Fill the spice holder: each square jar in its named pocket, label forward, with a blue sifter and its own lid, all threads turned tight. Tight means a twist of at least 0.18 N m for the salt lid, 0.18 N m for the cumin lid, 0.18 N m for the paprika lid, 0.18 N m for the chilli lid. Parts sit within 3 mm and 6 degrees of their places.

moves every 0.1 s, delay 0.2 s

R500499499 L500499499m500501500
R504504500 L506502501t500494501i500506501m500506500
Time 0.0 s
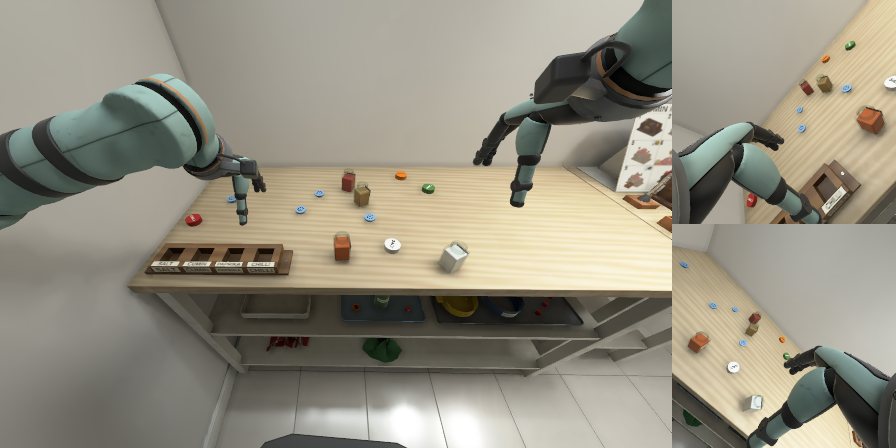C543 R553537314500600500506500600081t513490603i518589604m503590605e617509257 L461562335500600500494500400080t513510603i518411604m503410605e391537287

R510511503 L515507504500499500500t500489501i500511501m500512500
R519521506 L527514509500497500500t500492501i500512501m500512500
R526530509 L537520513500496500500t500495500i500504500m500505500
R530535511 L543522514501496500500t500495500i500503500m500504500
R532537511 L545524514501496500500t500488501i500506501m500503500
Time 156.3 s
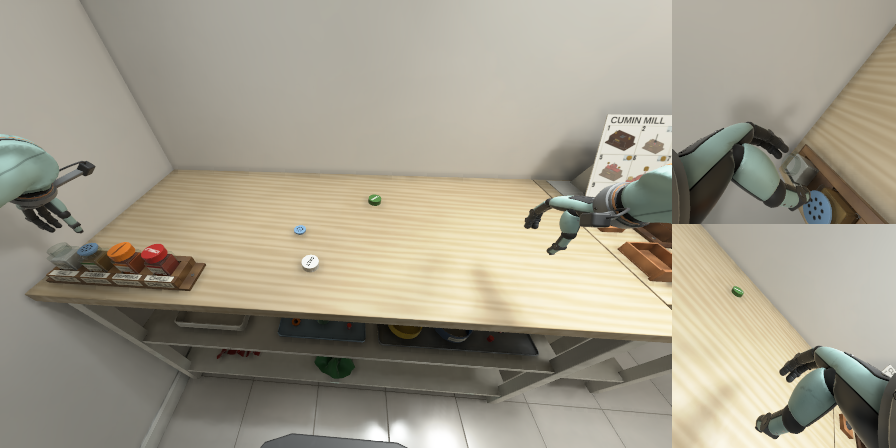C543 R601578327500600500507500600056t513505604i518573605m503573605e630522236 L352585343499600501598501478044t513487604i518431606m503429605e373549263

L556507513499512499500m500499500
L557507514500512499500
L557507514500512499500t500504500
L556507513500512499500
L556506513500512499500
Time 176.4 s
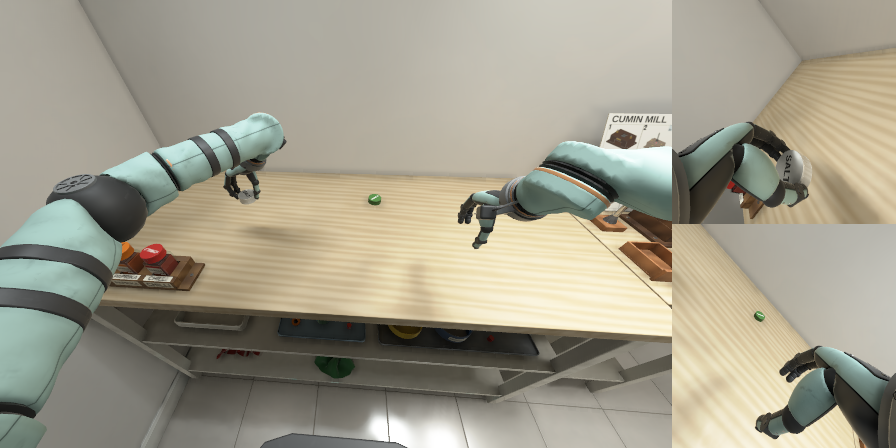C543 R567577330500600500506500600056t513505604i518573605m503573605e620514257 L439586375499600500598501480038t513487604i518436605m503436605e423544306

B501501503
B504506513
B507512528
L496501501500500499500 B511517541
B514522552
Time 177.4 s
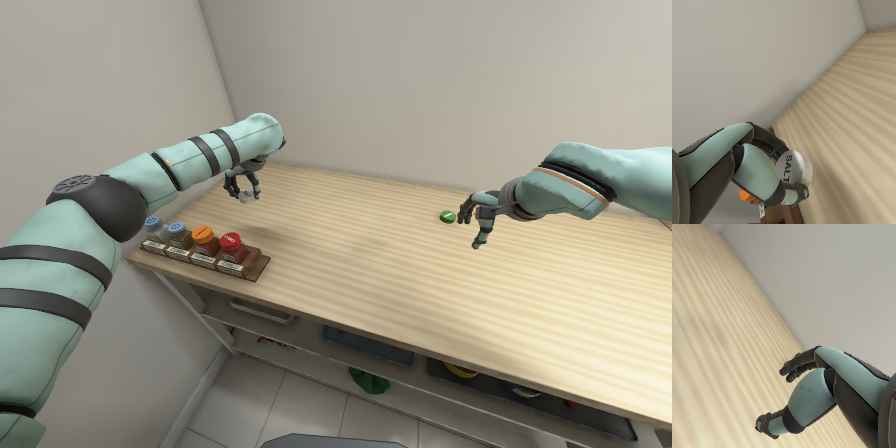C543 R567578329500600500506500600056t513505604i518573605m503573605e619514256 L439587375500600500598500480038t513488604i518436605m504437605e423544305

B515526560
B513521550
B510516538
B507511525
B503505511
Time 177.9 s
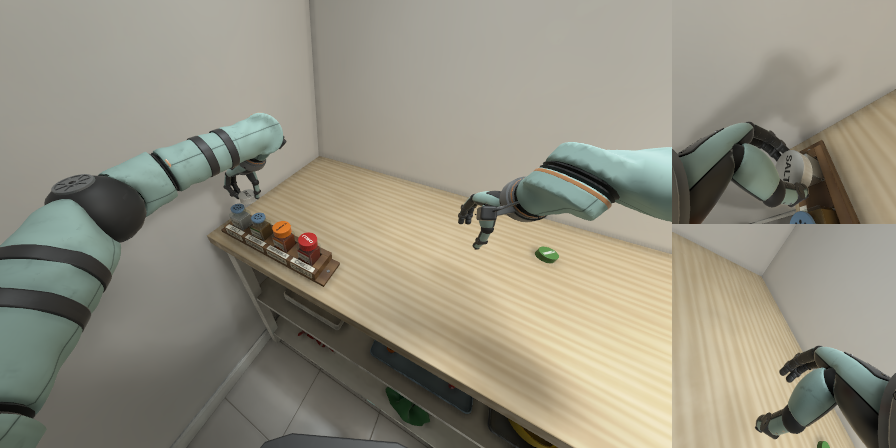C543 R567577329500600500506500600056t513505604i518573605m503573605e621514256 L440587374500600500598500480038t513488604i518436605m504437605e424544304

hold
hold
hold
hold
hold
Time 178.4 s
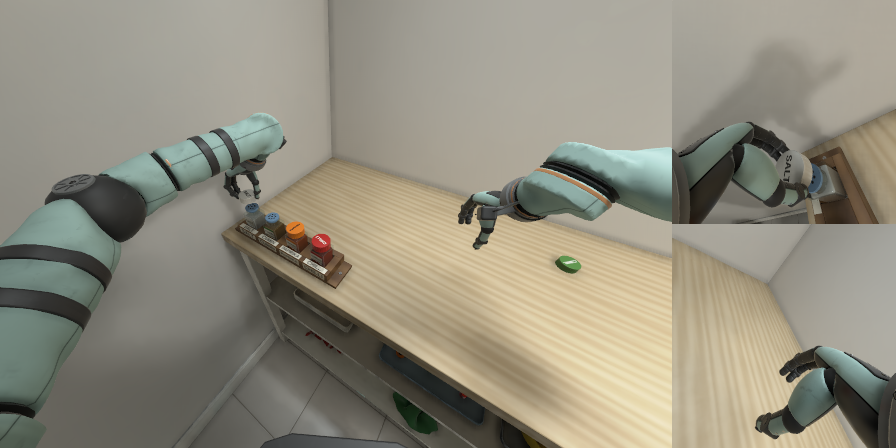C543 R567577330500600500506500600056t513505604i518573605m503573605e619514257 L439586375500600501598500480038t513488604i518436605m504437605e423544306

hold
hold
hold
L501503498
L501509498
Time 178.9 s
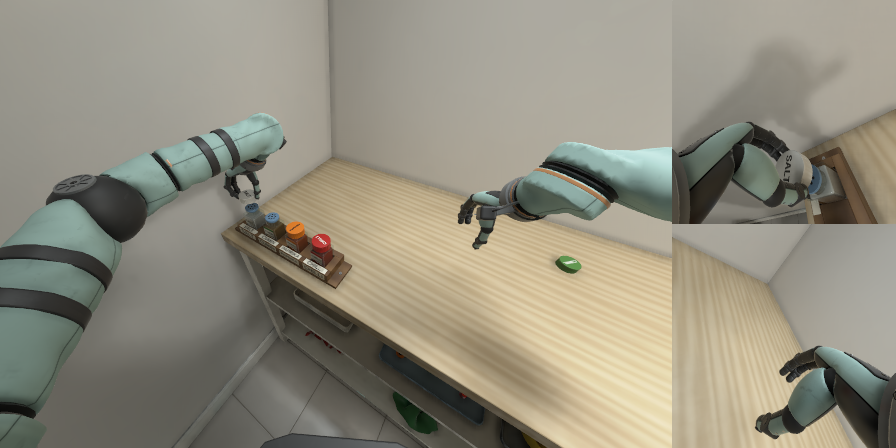C543 R567577330500600500506500600056t513505604i518573605m503573605e620514257 L439586375500600500598500480038t513488604i518436605m504437605e423544306

L500507498
L499502499
hold
hold
hold
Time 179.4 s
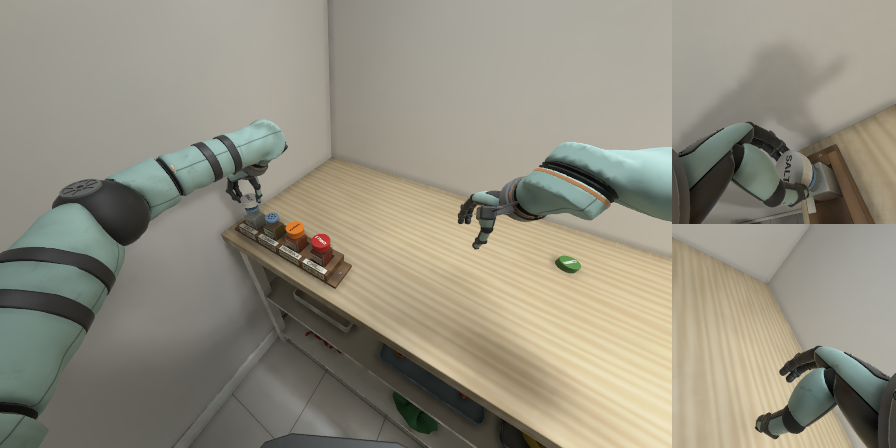C543 R567577330500600500506500600056t513505604i518573605m503573605e620514257 L440590375500600500598500480038t513488604i518436605m504437605e423546306

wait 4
L499498497
hold
hold
hold
L500500499
L499502499
L499503498
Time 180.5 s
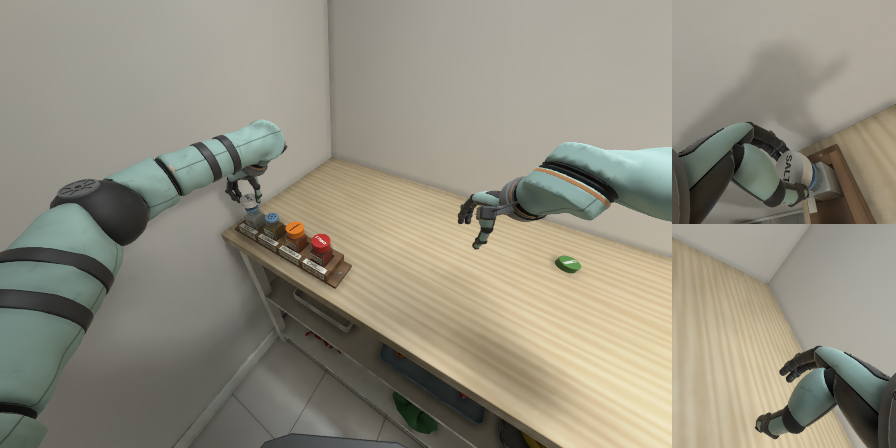C543 R567577330500600500506500600056t513505604i518573605m503573605e620514257 L439590375500600500598500480038t513488604i518436605m504437605e423546306

L499503498
L499503498
L499503498
L499503499
L500503499
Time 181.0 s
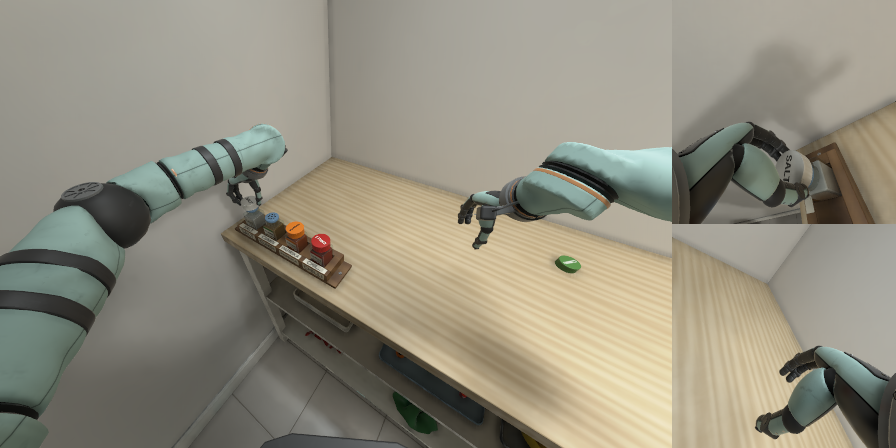C543 R567577330500600500506500600056t513505604i518573605m503573605e620514257 L439592375500600500598500480038t513488604i518436605m504437605e423547305

L500503498
L499502498
L499502498
L499503498
hold
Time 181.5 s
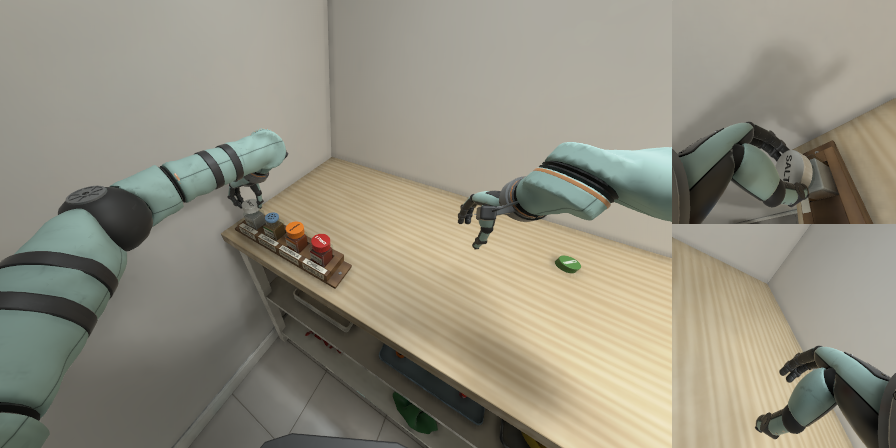C543 R567577330500600500506500600056t513505604i518573605m503573605e620514257 L439595375500600500598500480038t513488604i518436605m504437605e423549305

hold
L500500499500522500500
L500500499500545500500
L500500498500553499500
L500500498500554499500
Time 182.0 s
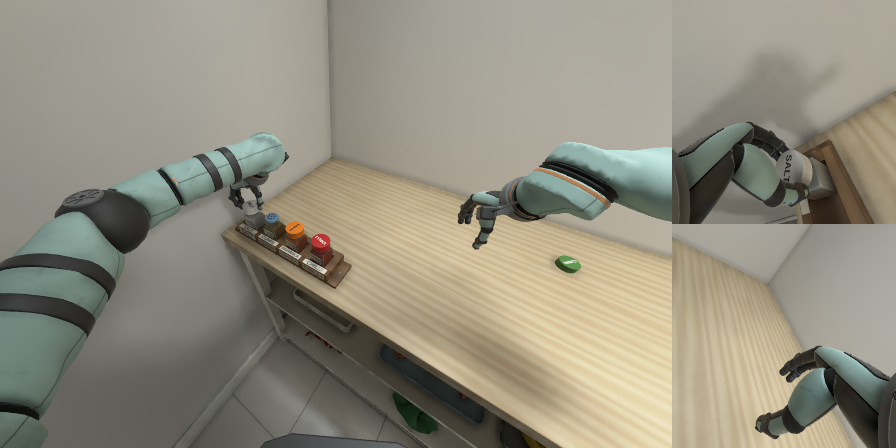C543 R567578330500600500506500600056t513505604i518573605m503573605e619514257 L439596375500600500591500458038t514487604i518436605m504437605e413551302

L500500498500555500500
L501500498500555500500
L501500497500554499500t499479496m500507499
L500500497500554499500
L499500498500554499500
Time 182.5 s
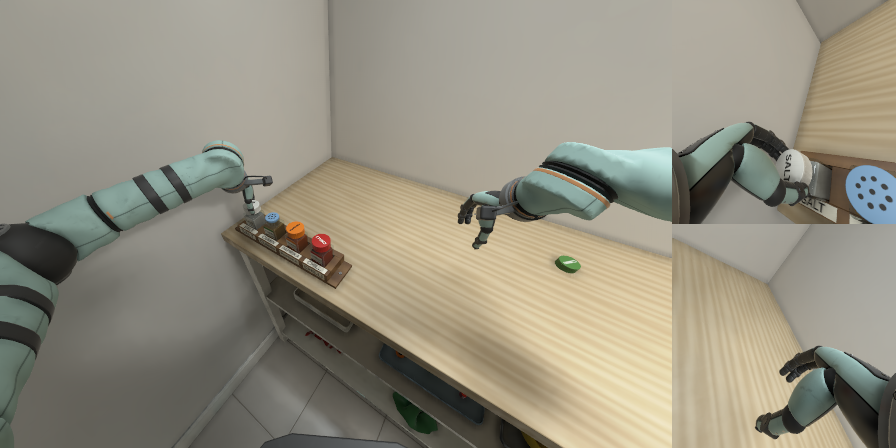C543 R567577330500600500506500600056t513505604i518573605m503573605e620514257 L440596375499600499510499401038t514487604i518435605m504436605e395555291

L499500498501550499500t500485497i499511498m501507499
L500499498501531499500t500495500i500504500m500502500
L500499498500511499500t501501500i500499500m500500499
Lt501501500m500499500
Lt501501500i500498500m500498500
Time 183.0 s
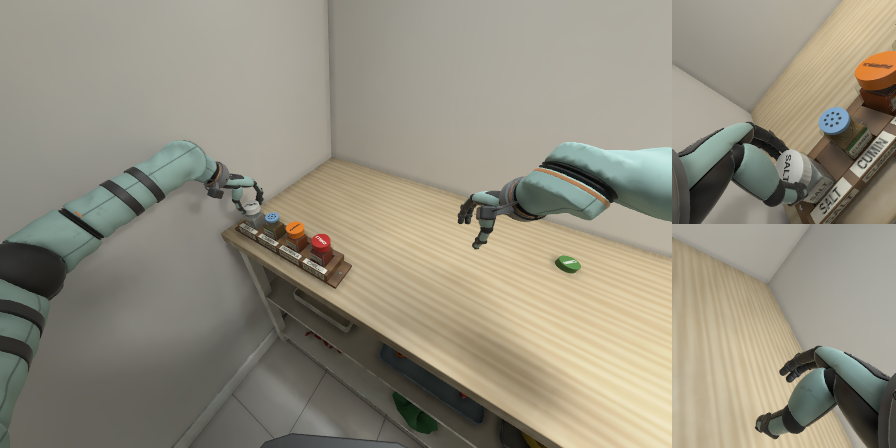C543 R567577330500600500506500600056t513505604i518573605m503573605e620514257 L440596374500600501436500423040t513488605i517435605m503435605e395559290

Lt500502500i500498500m500498500
Lt500506500i500495500m500495500
Li500494500m500493500
Lm500495500
Li500499500m500498500
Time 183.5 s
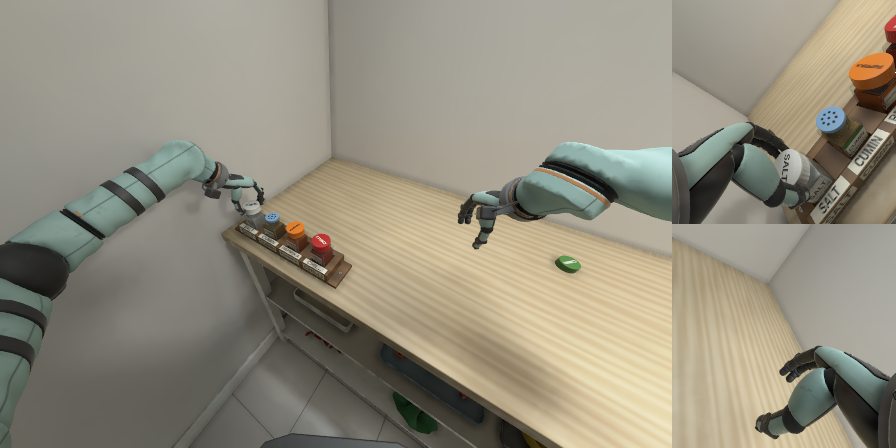C543 R567577330500600500506500600056t513505604i518573605m503573605e620514257 L440596374500600500436500423051t513492605i517429605m503429605e395560290

L500498499500499500500t499500500
L500498499500494500500
L500499499500487500500
L500499499500471501500
L501498499500456500500
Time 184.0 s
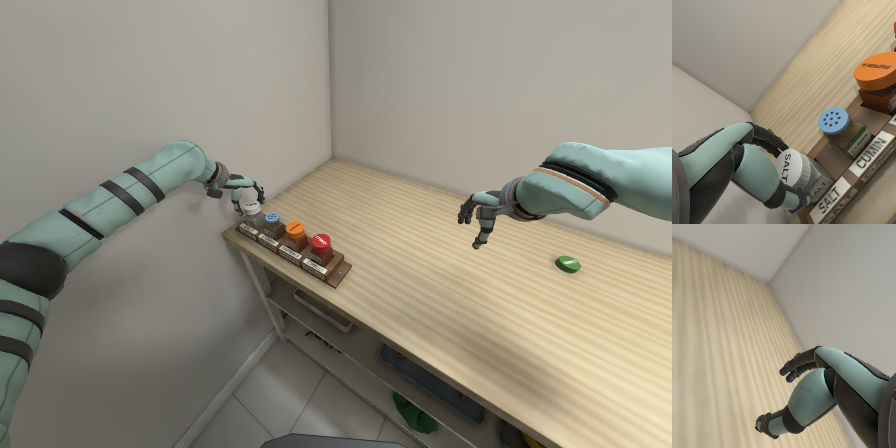C543 R567577330500600500506500600056t513505604i518573605m503573605e620514257 L440596374500600500444500417054t513494605i517427605m503427605e394559290

L501497499500451500500
L501498499500450500500
L500498500500449500500
L500498500500448500500
L500498499500449501500
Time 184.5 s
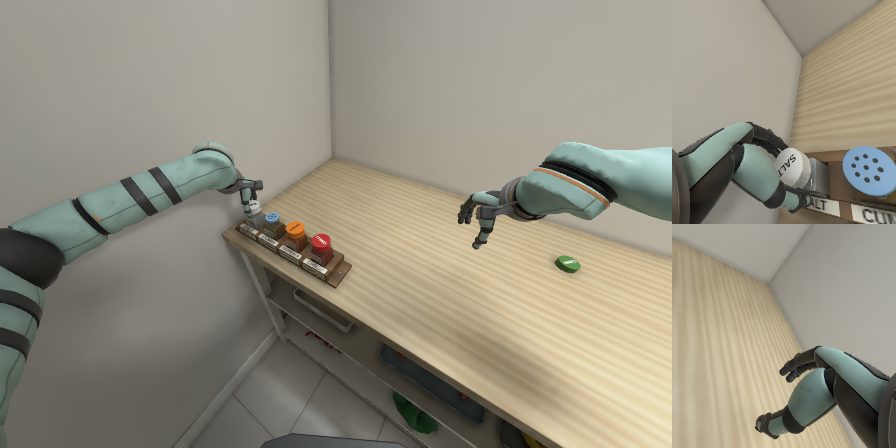C543 R567577330500600500506500600056t513505604i518573605m503573605e620514257 L439596375501600499532499405054t512494605i517427605m503427605e399554294

L500498499500449501500t500498500i500503500m500503500
L500498499500449501500t500495500i500505500m500505500e548490522
L500498498499452501500m500505500
L500497498499471501500t500496500i500505500m500505500
L500498498499491501500t500496500i500505500m500505500
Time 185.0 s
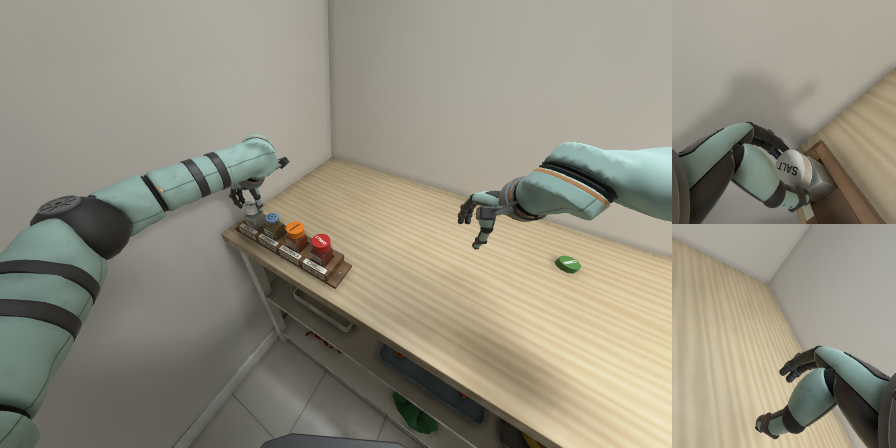C543 R567577330500600500506500600056t513505604i518573605m503573605e620514257 L439596375501600501596499473046t512491605i517431605m503431605e420549305

Lt500496500i500505500m500505500
Lt500501500i501500500m500505500
Lt501497500i500502500m500501500
Lt501488499i500507499m500502499
Lt501480497i499512498m500504499
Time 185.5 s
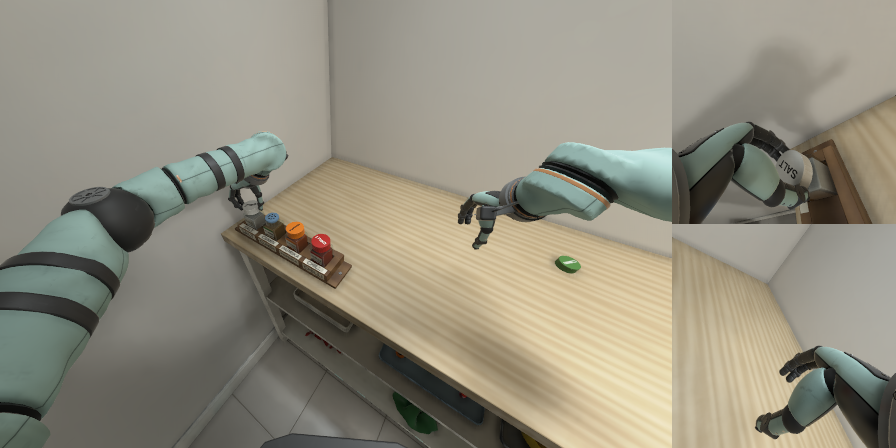C543 R567577330500600500506500600056t513505604i518573605m503573605e620514257 L439596375500600500598500481041t513489605i518435605m503436605e423549306

Lt501478496i499513497m500506498
L500498498500503500500t501478495i499514497m501508498
L500499498500523500500i500515497
L500499498500544500500t501485498i500511499m501506499
L499499497500552499500t500483497i500512498m500507499
L500499498500554499500t501481496i499514497m500508498
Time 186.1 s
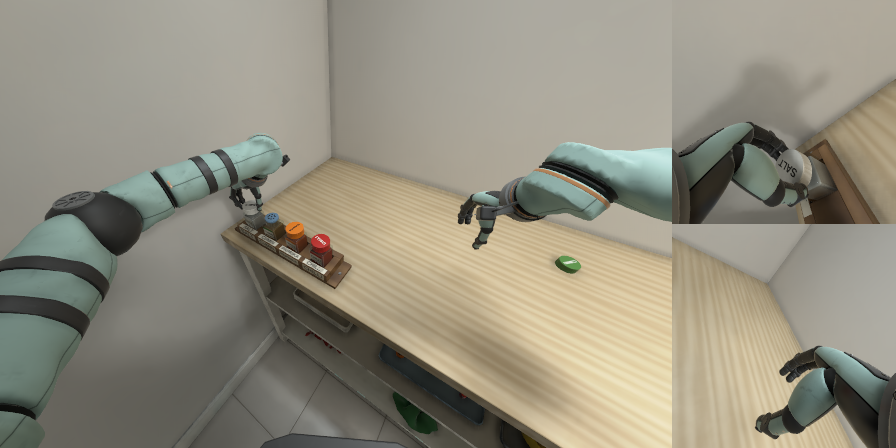C543 R567578330500600500506500600056t513505604i518573605m503573605e620514257 L439596375499600500586500449039t513487604i518435605m504436605e414550302

L501499498500554499500t500479496i499516497
L501499498500554499500
L501499498500554499500i500515497
L501499497500554499500
L500499497501554499500
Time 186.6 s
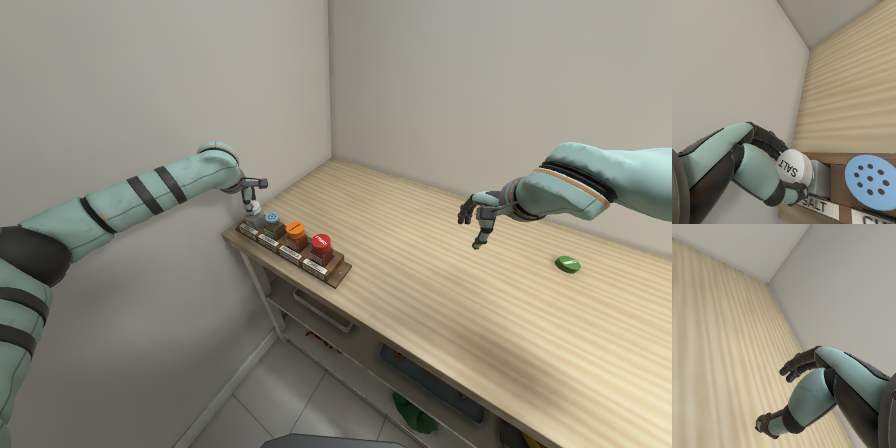C543 R567577330500600500506500600056t513505604i518573605m503573605e620514257 L440596375499600499500499400038t513487605i518436605m503436605e396555291

L499499498501550499500t500484497i499512498m500506499
L500499498500531499500t500495500i500504500m500502500
L500499498500511499500t500501500i500499500m500499500
Lt500501500i500499500m500499500
Lt500501500i500498500m500498500
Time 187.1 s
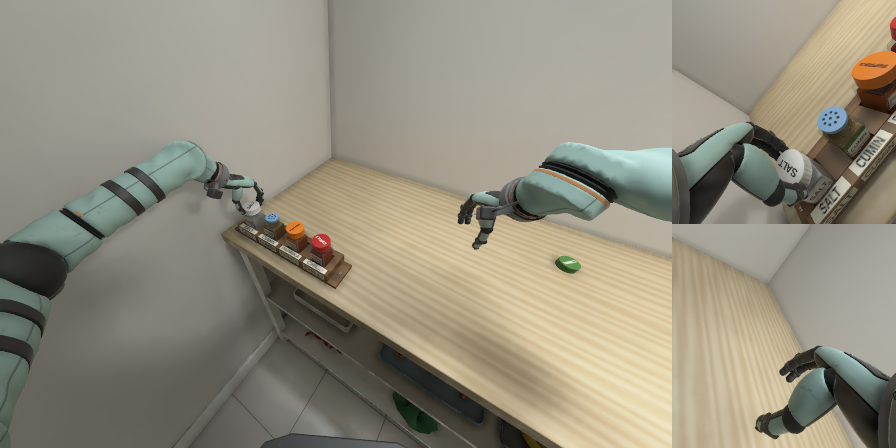C543 R567577330500600500506500600056t513505604i518573605m503573605e620514257 L440596374500600500436500423041t512488605i518435606m503435605e395559290

Lt500502500i500498500m500498500
Lt500505500i500495500m500494500
Lt500506500i500494500m501493500
Lt500504500i500496500
Lm500498500
hold
